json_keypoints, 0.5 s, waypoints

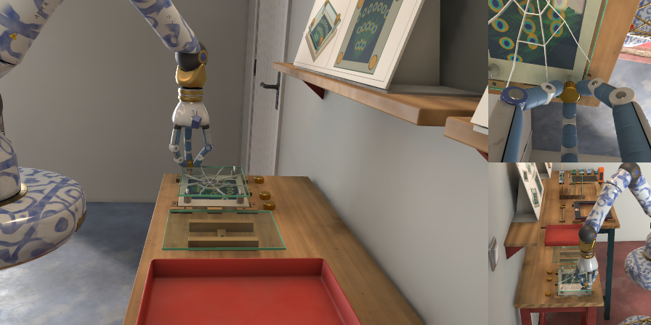R 434 234 56, 0 0 -100, -94 35 0, 18, tips 0 -17 146, 14 9 146, -15 8 146. Base. Camera 462 -717 342, 11 95 -29, 99 -10 6
{"arm": {"points": [434.5, 234.1, 175.5, 452.3, 227.4, 55.5, 416.4, 240.7, 55.6], "thumb": [0.0, -17.0, 146.2], "index": [14.5, 8.8, 145.9], "middle": [-15.3, 8.5, 146.4]}, "base": [0.0, 0.0, 0.000]}

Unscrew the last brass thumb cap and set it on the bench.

{"arm": {"points": [434.6, 234.0, 175.2, 442.8, 242.0, 55.2, 426.5, 225.1, 55.2], "thumb": [0.0, -1.3, 138.1], "index": [-4.8, -1.7, 134.2], "middle": [4.4, -3.2, 134.3]}}
